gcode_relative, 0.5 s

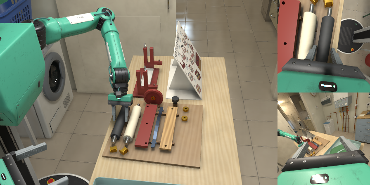R 430 -427 445, 69 71 -16, 70 -70 -11, 110. L 437 174 51, -2 -39 -92, -100 6 0, 49. Base. Camera 737 -846 984, -15 79 -60, 99 14 -7

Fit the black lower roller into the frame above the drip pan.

T2 G91 G1 X-0.4 Y-0.2 Z-11.1 A0.0 B0.0 C0.0 S32.2
